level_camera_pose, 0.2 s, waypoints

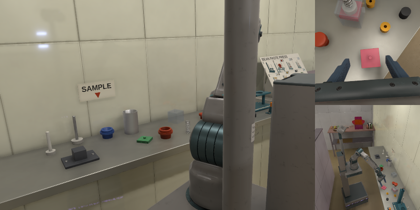R 354 350 1205, 14 86 48, 95 1 -30, 81. Base. Camera 423, -1 24 97, 100 6 0
R589588551514586548595501470081 B500500500

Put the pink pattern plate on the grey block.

R589590552514587548596500471081
